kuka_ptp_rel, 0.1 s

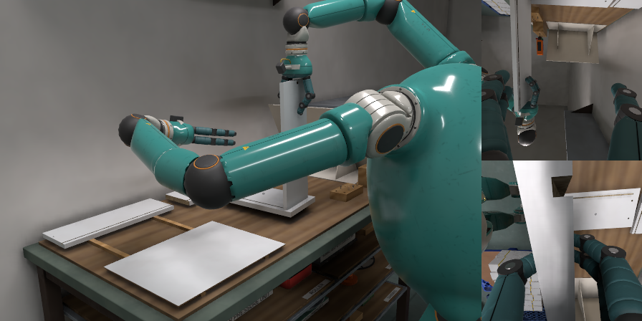R joints 149 38 -102 91 136 -79 64, 398 38 327, 0 -1 -100, 99 13 0, 5, tips 0 -10 144, 12 12 146, -12 12 146. L joints 43 72 -12 84 -32 77 16, 499 271 275, 10 -97 -20, 99 11 0, 126, tips 0 75 145, 12 -74 146, -12 -74 146. Torso joints 450. Base. Camera -387 979 480, 71 -66 -24, -68 -73 -3

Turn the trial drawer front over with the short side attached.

R: PTP_REL {A1 -0.05, A2 -2.26, A3 0.32, A4 -2.67, A5 0.55, A6 -0.38, A7 6.08}
R: GRIP(0.0)
L: PTP_REL {A1 -0.05, A2 0.08, A3 0.08, A4 0.12, A5 0.04, A6 -0.05, A7 0.03}
